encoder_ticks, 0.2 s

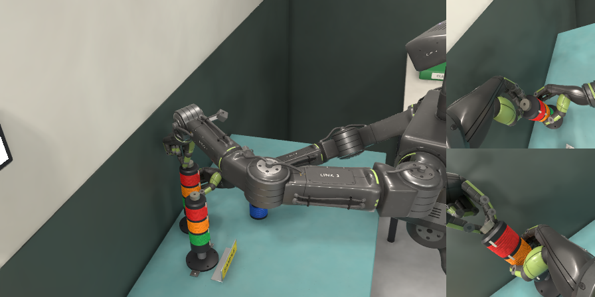R joints 58 -9 -70 48 -27 -20 162, 663 217 938, 33 92 -20, 94 -34 0, 49, tips 15 15 124, 21 78 125, 4 80 125, -12 79 122, -28 88 110. L joints 98 35 -90 60 98 -60 -8, 666 218 1040, 1 0 -100, -85 52 -1, 6, tips 5 -38 122, 25 -62 126, 6 -54 123, -10 -43 56, -22 -42 51. Torso joints 402. Base. Camera -76 1110 1798, 48 -70 -53, -85 -53 -6
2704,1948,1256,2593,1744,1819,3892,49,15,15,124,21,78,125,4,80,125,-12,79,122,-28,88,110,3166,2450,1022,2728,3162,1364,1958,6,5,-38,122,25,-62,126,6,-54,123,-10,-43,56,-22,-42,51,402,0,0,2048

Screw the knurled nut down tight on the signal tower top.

2705,1943,1259,2582,1742,1822,3895,35,19,55,112,20,59,121,4,68,123,-12,72,121,-28,88,110,3170,2448,1023,2726,3163,1356,1960,0,15,-42,121,22,-54,124,6,-54,124,-10,-43,56,-21,-42,51,402,0,0,2048
